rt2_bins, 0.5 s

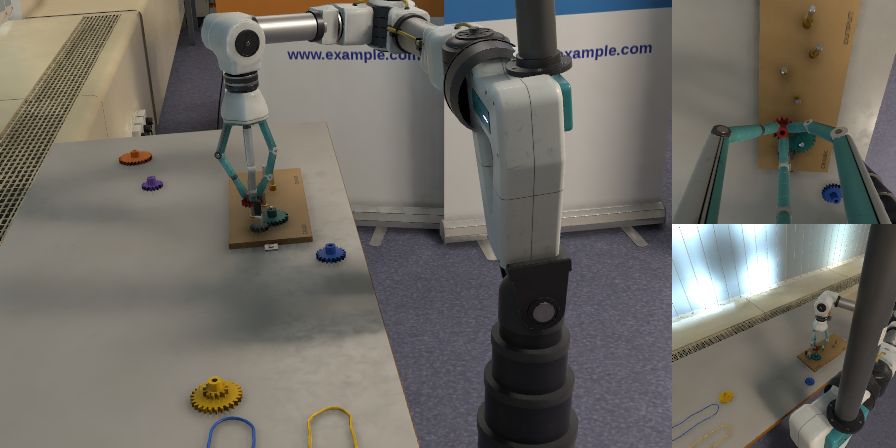R 438 -372 58, 0 0 -100, -92 40 0, 11, tips 0 -14 198, 9 5 198, -10 5 198. Base. Camera 333 1206 720, -3 -91 -42, -100 5 -5

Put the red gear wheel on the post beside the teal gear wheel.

0 128 128 114 128 128 128 241 128 128 128 128 128 128 128 128 128 128 128 128
